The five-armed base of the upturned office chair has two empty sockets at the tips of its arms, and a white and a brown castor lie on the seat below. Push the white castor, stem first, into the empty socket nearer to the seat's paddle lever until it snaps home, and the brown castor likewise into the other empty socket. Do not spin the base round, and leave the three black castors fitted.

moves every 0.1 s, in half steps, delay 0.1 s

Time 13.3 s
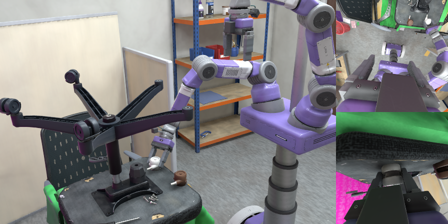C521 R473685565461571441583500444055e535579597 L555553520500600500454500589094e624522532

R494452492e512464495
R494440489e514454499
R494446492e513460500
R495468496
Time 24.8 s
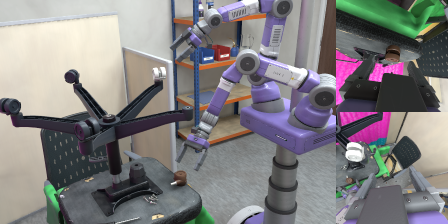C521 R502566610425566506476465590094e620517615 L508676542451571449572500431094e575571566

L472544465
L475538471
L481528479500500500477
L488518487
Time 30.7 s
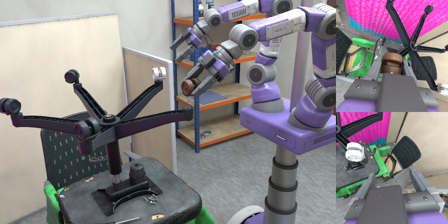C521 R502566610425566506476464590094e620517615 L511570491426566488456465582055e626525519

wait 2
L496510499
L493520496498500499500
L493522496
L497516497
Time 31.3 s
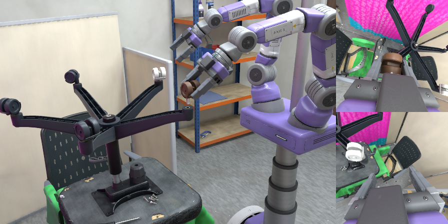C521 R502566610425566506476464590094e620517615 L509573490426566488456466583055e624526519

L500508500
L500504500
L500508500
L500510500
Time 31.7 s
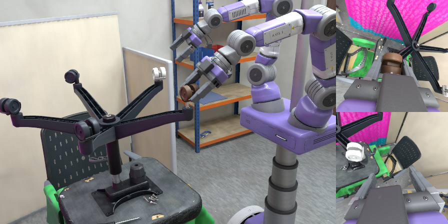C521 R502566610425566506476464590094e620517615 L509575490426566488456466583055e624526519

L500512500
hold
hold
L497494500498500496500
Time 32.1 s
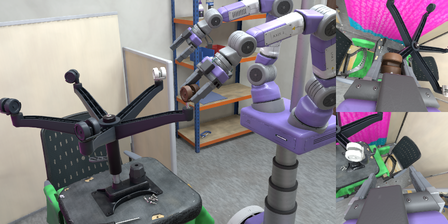C521 R502566610425566506476464590094e620517615 L510575490425565488456465583055e624526518

L497478500
L497476500500500497500
hold
L500496503
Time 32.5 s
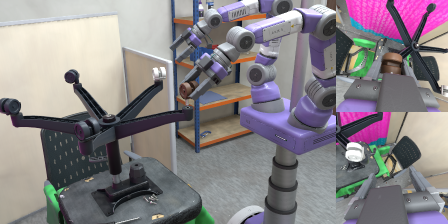C521 R502566610425566506476464590094e620517615 L509572490427567487455467583055e623526519

hold
hold
hold
L501498498
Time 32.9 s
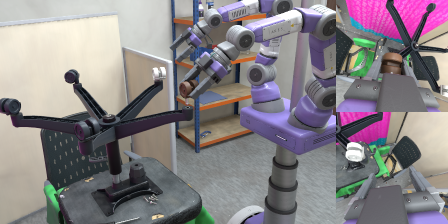C521 R502566610425566506476464590094e620517615 L509572490427567487455467583055e623526519

hold
hold
hold
L503506500500500503500
L504512501
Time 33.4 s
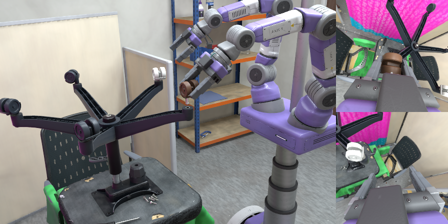C521 R502566610425566506476464590094e620517615 L509572490427567487455467583055e624526519

L504512501
L501512498
L498510499
L497506500
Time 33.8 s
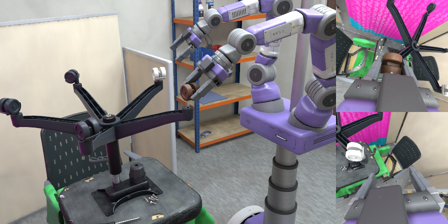C521 R502566610425566506476464590094e620517615 L510575490426566487455466583055e624526519

L500506500
L501508498
hold
hold
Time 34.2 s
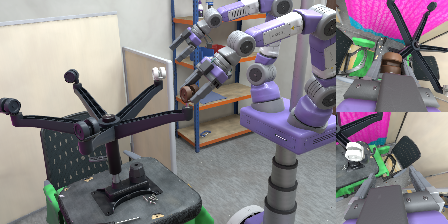C521 R502566610425566506476464590094e620517615 L509576490426566487455466583055e624526519

hold
L502510501
L500520500
L498524499
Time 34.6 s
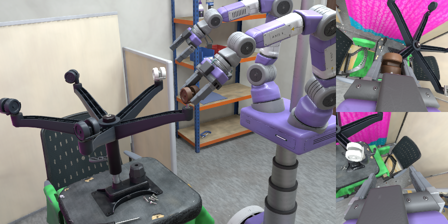C521 R502566610425566506476464590094e620517615 L510578490426566487455466583055e624526518

L497524500
L494522500
L492530501
L490532502
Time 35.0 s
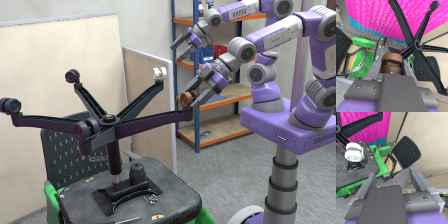C521 R503565610425566506476464590094e620517615 L510580490425565487456465583055e623527518

L490530502
L493518502
L500506503
L502498504
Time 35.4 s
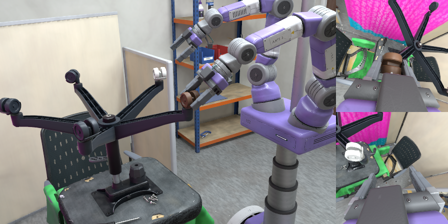C521 R502566610425566506476464590094e620517615 L509580490425565487456465583055e624527518

L503492503
hold
hold
hold
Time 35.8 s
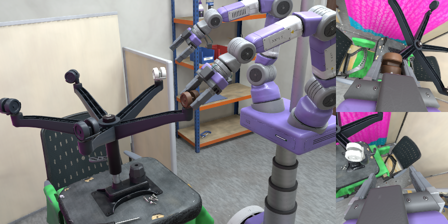C521 R502566610425566506476464590094e620517615 L509580490425565487456466583055e624526518

hold
L502496501
L502498501501500498518
hold
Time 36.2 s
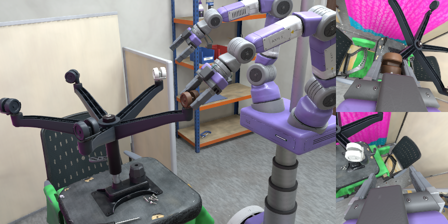C521 R502566610425566506476464590094e620517615 L509580490425565487456466583055e624526518

hold
L502500501
hold
hold
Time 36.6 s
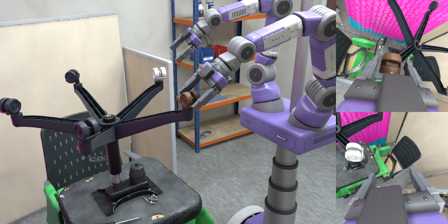C521 R502566610425566506476465590094e620517615 L509580490426566487456466583073e624526518

L504500501500500500521
L520482504
L540462508
L563446512
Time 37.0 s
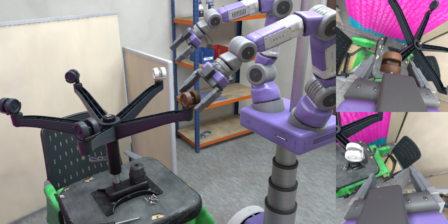C521 R502566610425566506476464590094e620517615 L511578490426566487456466583094e626526518

L573438513
L562446511
L543462508
L522482506500500497500
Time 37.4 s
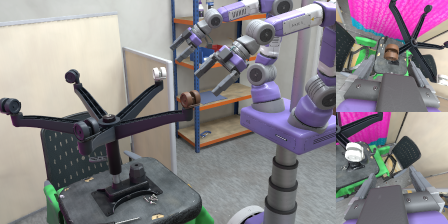C521 R502565610425566506476464590094e620517615 L526565493425565487456466583094e643521521

L507494501
hold
L498500499
hold
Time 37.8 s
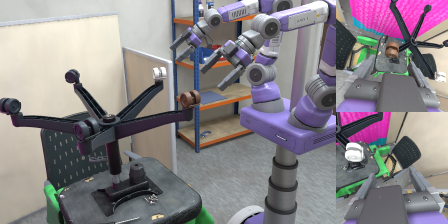C521 R502566610425566506476464590094e620517615 L528564493426566487455466583094e644521521

hold
hold
hold
hold
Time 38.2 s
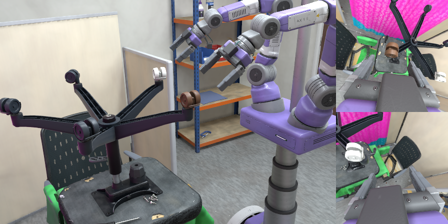C521 R502566610425566506476464590094e620517615 L528564493426566487455466583094e643521521

hold
hold
hold
hold
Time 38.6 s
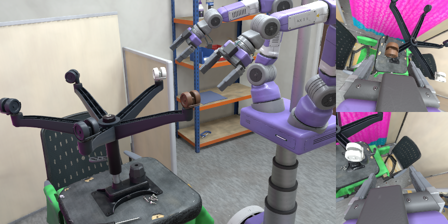C521 R502566610425566506476464590094e620517615 L528564493426566487455466583094e643521521

done
